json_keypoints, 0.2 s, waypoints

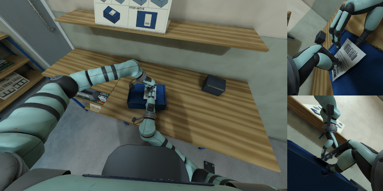R 448 -14 893, 88 -3 -47, 46 -17 87, 36, tips 12 12 104, 17 60 106, 3 60 105. L 509 -11 874, 9 0 -100, -3 100 0, 0, tips 10 -36 103, 18 -35 103, 5 -41 105. Base. Head 3 49. Camera 129 5 1364, 56 4 -83, 6 -100 -1
{"right": {"points": [342.2, -10.0, 949.5, 435.2, -9.2, 868.8, 460.7, -18.6, 917.2], "thumb": [12.0, 11.8, 104.0], "index": [17.5, 60.2, 105.7], "middle": [3.1, 59.7, 105.2]}, "left": {"points": [497.7, -11.1, 993.3, 508.6, -1.2, 873.8, 509.2, -21.2, 873.9], "thumb": [10.0, -36.2, 103.1], "index": [18.4, -34.5, 102.6], "middle": [4.5, -41.2, 104.8]}, "base": [0.0, 0.0, 0.000], "head": [0.056, 0.855]}

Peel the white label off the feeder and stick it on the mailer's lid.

{"right": {"points": [342.3, -10.1, 949.4, 434.6, -9.1, 867.4, 461.3, -18.9, 917.9], "thumb": [14.0, 9.8, 104.0], "index": [17.3, 60.5, 105.6], "middle": [3.1, 59.9, 105.2]}, "left": {"points": [497.8, -11.3, 987.6, 508.3, -1.6, 868.0, 508.9, -21.5, 868.1], "thumb": [14.3, -52.9, 96.1], "index": [16.4, -30.5, 100.6], "middle": [4.4, -35.6, 102.0]}, "base": [0.1, 0.0, 0.000]}
